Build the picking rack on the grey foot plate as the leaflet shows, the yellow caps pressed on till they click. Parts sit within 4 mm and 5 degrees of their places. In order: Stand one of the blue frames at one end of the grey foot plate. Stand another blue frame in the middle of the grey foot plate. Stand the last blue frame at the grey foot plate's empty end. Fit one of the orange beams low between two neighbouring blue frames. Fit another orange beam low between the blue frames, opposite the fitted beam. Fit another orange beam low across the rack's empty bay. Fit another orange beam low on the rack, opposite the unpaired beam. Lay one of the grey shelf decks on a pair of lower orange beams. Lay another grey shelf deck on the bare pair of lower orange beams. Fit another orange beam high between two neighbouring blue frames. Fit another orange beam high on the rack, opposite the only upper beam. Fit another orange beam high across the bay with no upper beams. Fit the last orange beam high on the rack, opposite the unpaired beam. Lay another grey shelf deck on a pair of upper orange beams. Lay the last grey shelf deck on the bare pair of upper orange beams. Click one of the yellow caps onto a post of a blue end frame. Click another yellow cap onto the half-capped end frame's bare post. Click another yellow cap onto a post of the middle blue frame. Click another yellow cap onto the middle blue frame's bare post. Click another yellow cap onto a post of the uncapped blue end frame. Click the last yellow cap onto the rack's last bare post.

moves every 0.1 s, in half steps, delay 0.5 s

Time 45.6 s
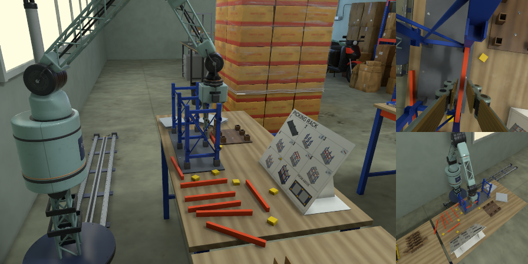C522 R518632581500600500598500521024e446454581

R564436477500494500500
R581440465500494500500
R584448447500494502500
R572456430500496500500
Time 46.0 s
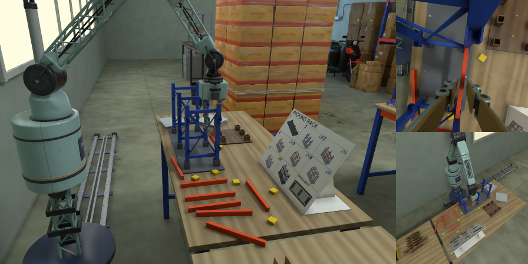C522 R518627581500600500598500521024e444452581

R555472411500496498500
R540486396
R529510389
R525530392498502498500
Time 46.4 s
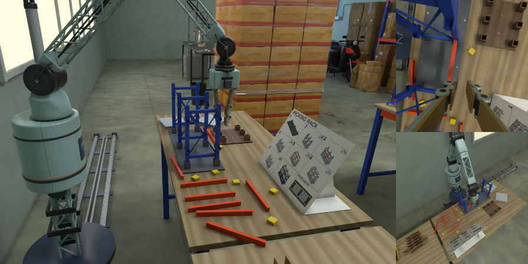C522 R533614576500600500597500525024e443451578

R524546398498502498500
R524556400498502498500
R524564402
R526566405
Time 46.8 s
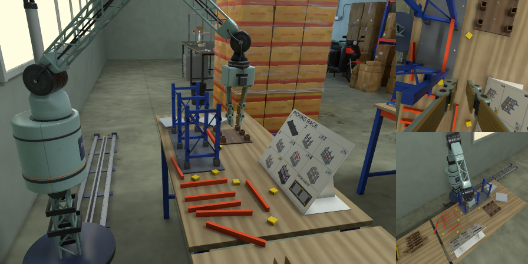C522 R543608556499600501596500527024e447456569

R527568409498502496500
R526568407
R524570408496502496500
R525568412
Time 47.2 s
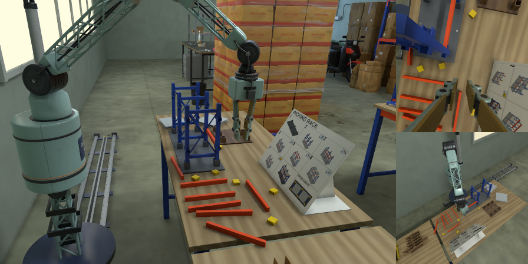C522 R548618535499600501597501526024e453465556

R524560422
R520552430
R515544443498502496500
R512534455
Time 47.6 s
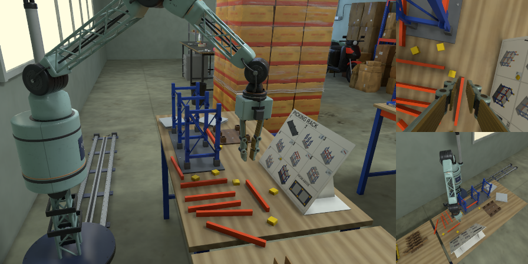C522 R554632515499600502597501525024e460479543

R509522469
R504514482
hold
hold
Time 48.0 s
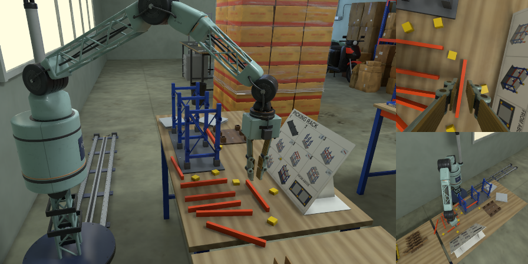C522 R558644499499600501597501525024e466493533

R500500500
R502500500
R502502500
R500514502
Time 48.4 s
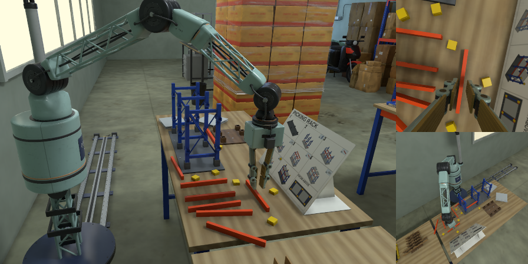C522 R560648494500600501597500524024e467499528

R500526502
R500534502
R500532500
R500526500
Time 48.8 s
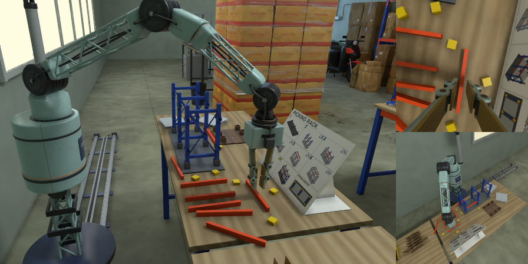C522 R560648494500600500597500524024e467499528

R500518500
hold
hold
R500500500
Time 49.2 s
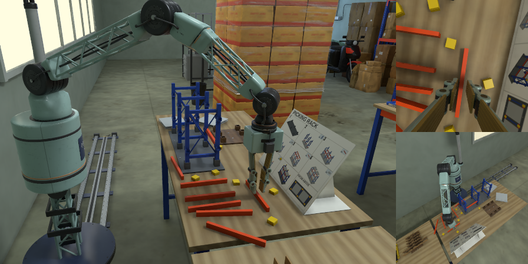C522 R560653494500600500597500524024e468502528

R500500500500500500476
hold
hold
hold
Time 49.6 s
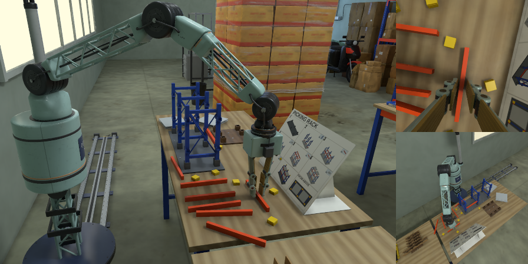C522 R560657494500600500597500524024e469504528

hold
hold
hold
hold
R500486500
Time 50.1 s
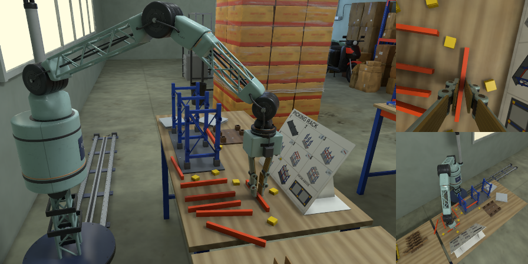C522 R560657494500600500597500524012e469504528

R498470500
R486452503
R470444506
R441444513500498502500
R417448519500496502500
R404456524
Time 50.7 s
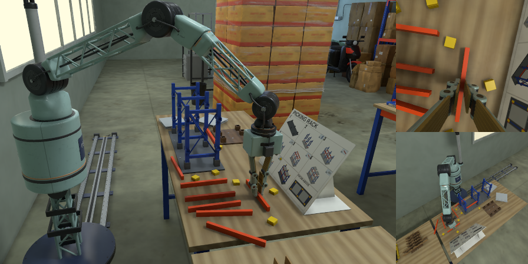C522 R560655494500600500597500524011e469503528

R400460524502496504500
R398464527503496508500
R398466527503496508500
R400466526502496506500
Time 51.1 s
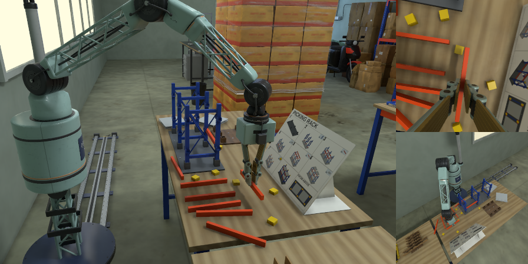C522 R551644496502600499597499525011e463491530

R400466526502496506500
R400466528
R400468532500498506500
R401470538500498506500
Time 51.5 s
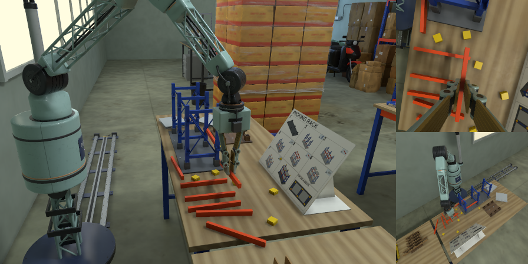C522 R530636501503600499596498527011e451471533

R403472544502498506500
R408476552
R410480558
R415484567
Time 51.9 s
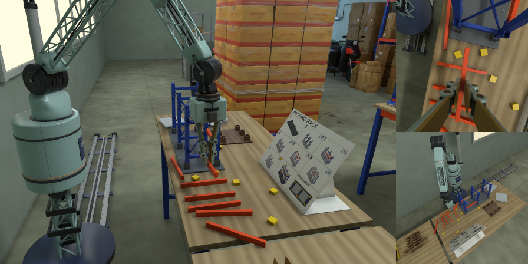C522 R509628507503600499595498530011e438455536

R422486575502502506500
R433488584
R443490591502502504500
R460496600502504504500
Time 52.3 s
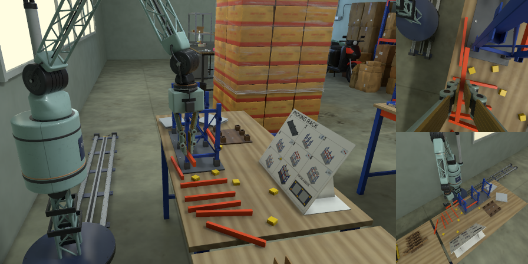C522 R488623517502600499595498531011e426442542

R477504606502504504500
R497514605504506504500
R514518599504506504500
R523522586504506502500
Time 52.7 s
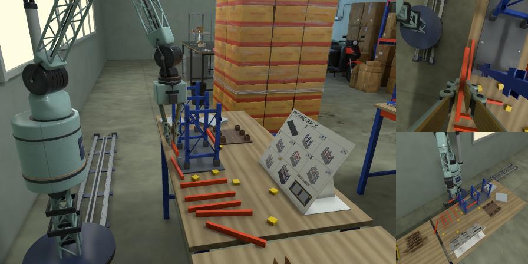C522 R473620534502600499596499530011e417434551

R528526572504506502500
R527524556
R526518542506502498500
R516512529504502498500
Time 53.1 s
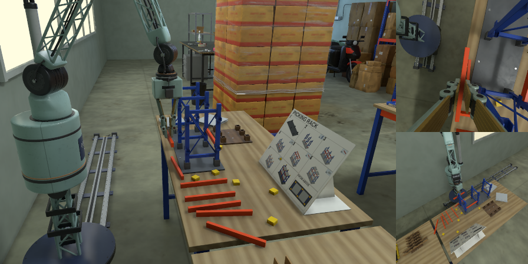C522 R469621555501600498597500525011e416431564

R511508517
hold
hold
hold
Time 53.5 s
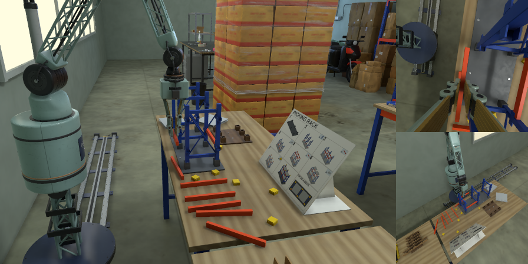C522 R474626569499600499597501522011e423435573

hold
R510502503500502500500
R520502504
R525502506
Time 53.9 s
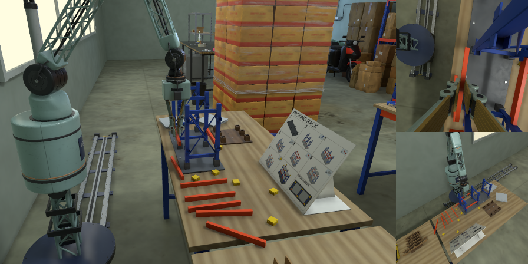C522 R476627572500600500598500521011e425436575

R525500506
R523502506
R522506504
R514512503
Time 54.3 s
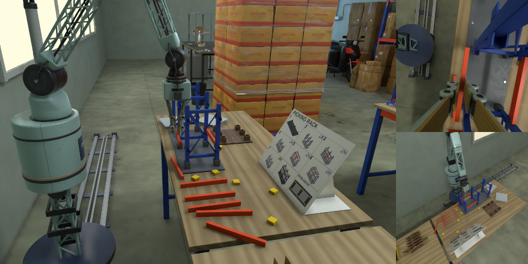C522 R477627573500600500598500521011e425437575

R506518501
R500518500
R500516498
hold
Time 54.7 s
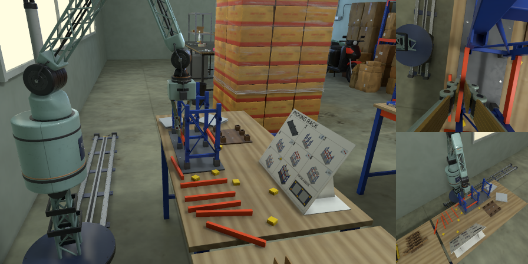C522 R483628574500600500598501521011e428438576

R500502500
hold
hold
hold
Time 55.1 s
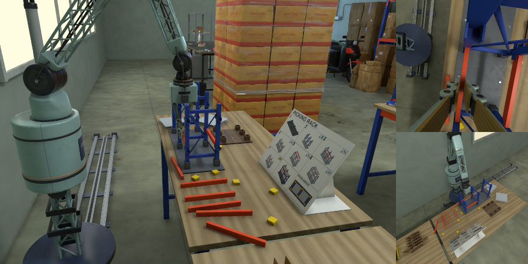C522 R484632574500600500598500521011e431441576

R500502500500500500513
hold
hold
hold
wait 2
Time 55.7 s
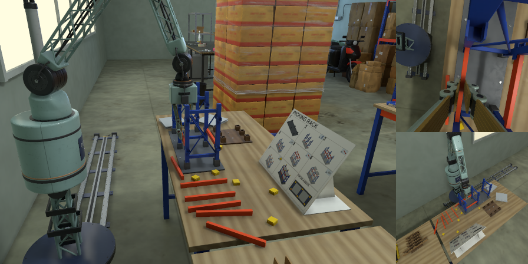C522 R484632574500600500598500521011e432441576

R500484500
R498468498
R487456489500506500500
R474456476500514500500
R456466457500524500500
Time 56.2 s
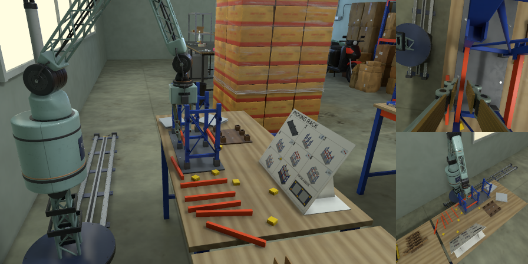C522 R484632574500600500598500521024e432442576

R443478443500534500500
R444490430500538502500
R450494426500540502500
R465498423498540504500
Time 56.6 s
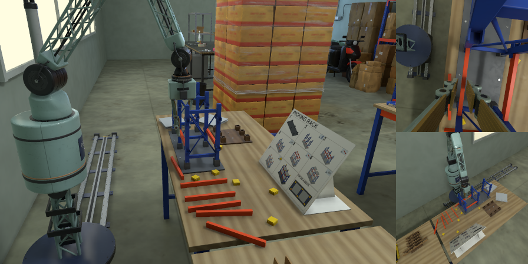C522 R482625573501600500598500518024e427438576

R481498419498540504500
R497500416498538502500
R509504415498538502500
R523512416496538502500
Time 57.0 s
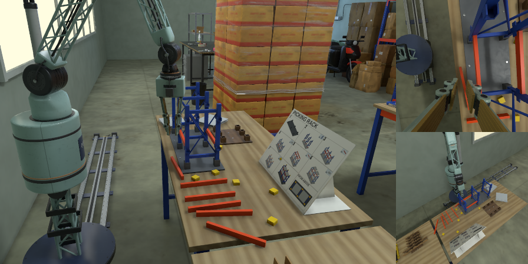C522 R471621560501600501600499493024e418432569

R535522419496540502500
R544536424496540500500
R550546430496538500500
R557554437496538500500
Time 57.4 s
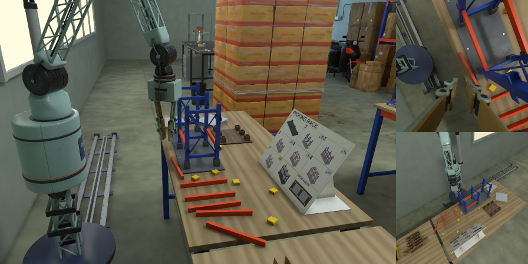C522 R468621543501600502594500465024e415431558

R560556449496538498500
R563556463496540498500
R568552472496540498500
R571546482496538496500
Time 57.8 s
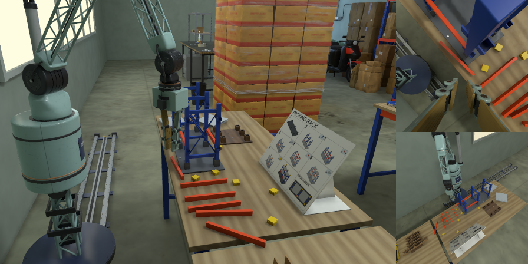C522 R475626526500600502579501439024e420437547

R569540490496536496500
R564532495498534496500
R558526497498530496500
R546520498498524496500
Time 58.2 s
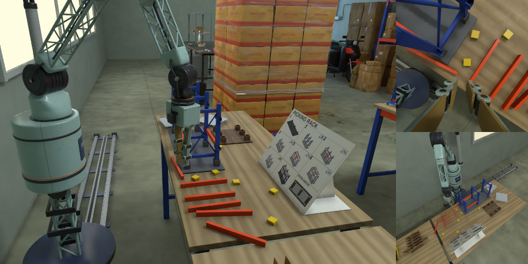C522 R488637516498600502558502419024e432449538

R536514501498518496500
R524512500498512496500
R516506501500506496500
R506502500500502498500
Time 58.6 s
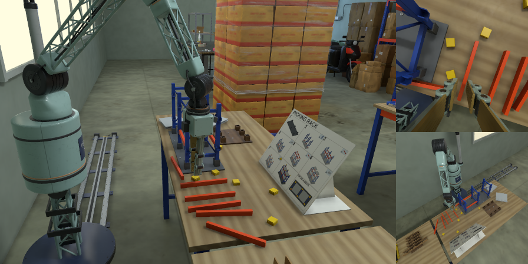C522 R501645514498600501535501406024e443460536

hold
R500500500
hold
hold
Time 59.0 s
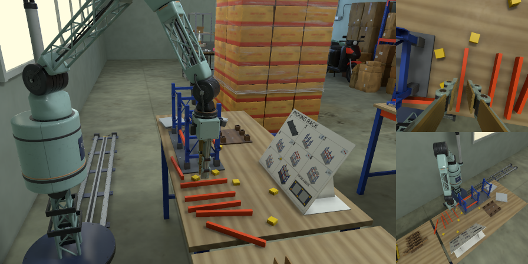C522 R508648514499600500523500403024e447465537

hold
R500512502
R498526504
R498534502
R500534500
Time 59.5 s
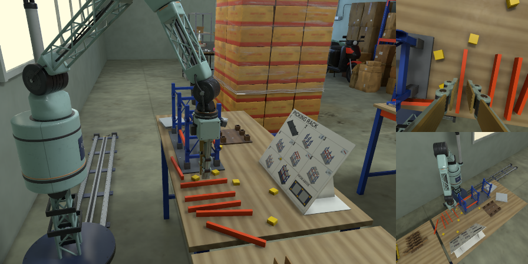C522 R509648514500600500523500403024e448465537

R500526500
R500516502
R500506500
R500502500
hold
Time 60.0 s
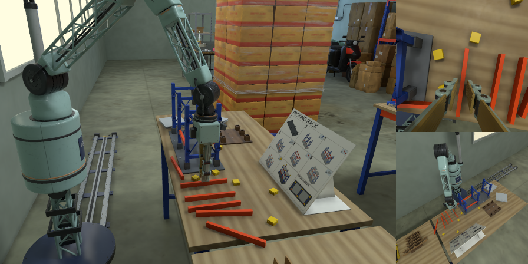C522 R508653514500600500523500403024e450468536

R500500500500500500476
hold
hold
hold
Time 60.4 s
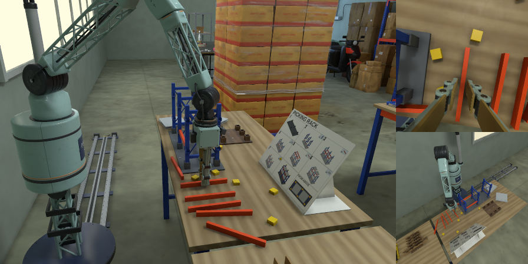C522 R509656514500600500523500403024e452471535

hold
hold
hold
hold
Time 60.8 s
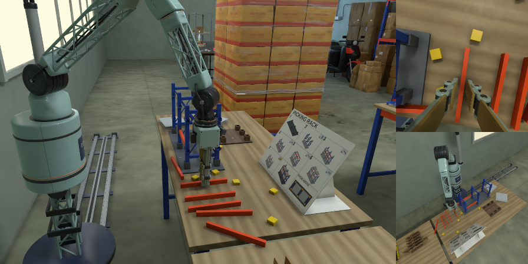C522 R509657514500600500523500403019e452471535

R500486500
R498468500
R484448501500496500500
R468438501500494500500
R442434501500490500500
R420436501502484502500
R408444504502480504500
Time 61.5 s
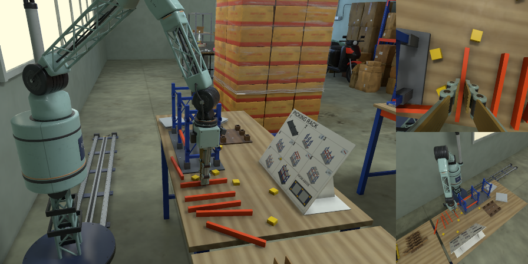C522 R509656514500600500523500403011e451470536

R404448506500480504500
R403452512500480504500
R401454520501476506500
R407460536500472506500
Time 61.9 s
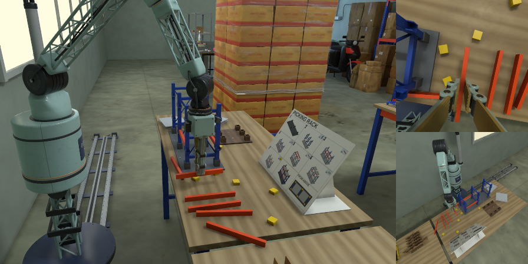C522 R502644514501600499527499404011e442459537

R412464552501470506500
R428470572500466506500
R443476589502464506500
R462484601502464506500
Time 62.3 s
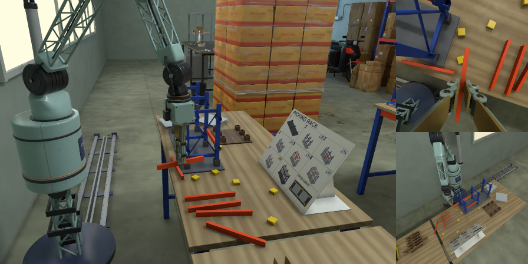C522 R482632516503600499541498409011e427444539

R473486605502466504500
R483488610502466504500
R487490611504466504500
R491492611506468501500
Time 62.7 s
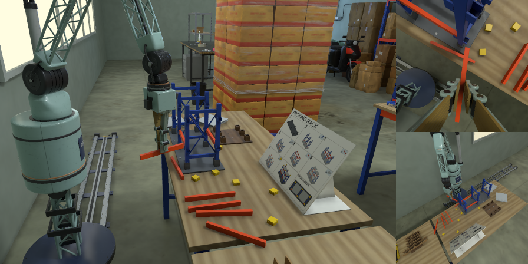C522 R463624526502600499560498420011e414433546

R493494611506468501500
R497494611504466502500
R499496612504466502500
R501496612506466501500
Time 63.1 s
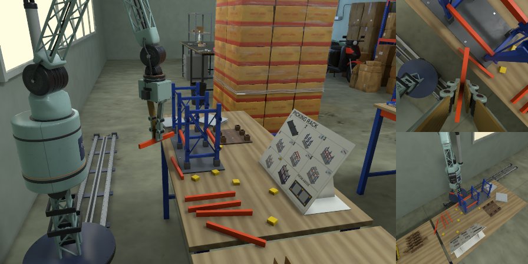C522 R457621548501600498579498438011e411428561

R501498612506466501500
R505502612506466501500
R509506614506466501500
R517512609506466501500
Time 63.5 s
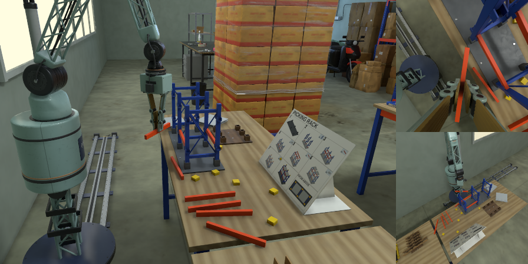C522 R455619571501600498591498459011e409426576

R523518602506466501500
R526524590506468501500
R526526576506472500500
R525526560506478498500
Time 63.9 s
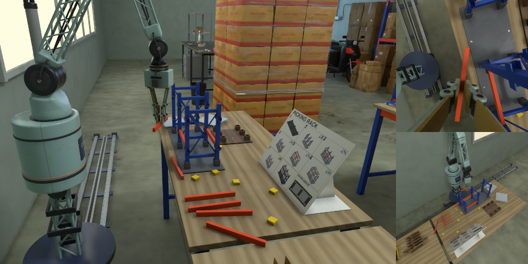C522 R456619594500600498598499483011e409426591

R522522544504484500500
R516516529504490500500
R511510517502494500500
R505504508502496498500
